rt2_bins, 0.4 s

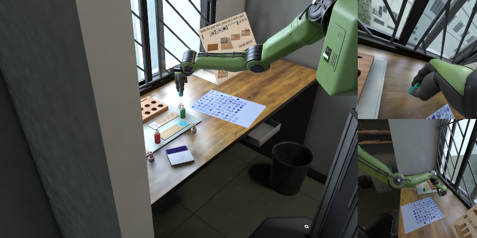R 506 -581 804, 0 0 -100, 23 -97 0, 5, tips 14 34 124, 24 54 126, 6 55 125, -10 41 58. Base. Camera 546 762 1552, -2 -82 -57, -100 3 -2

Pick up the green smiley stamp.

0 112 162 153 122 143 145 255 128 132 126 127 126 127 128 126 127 128 129 127 128 128 128
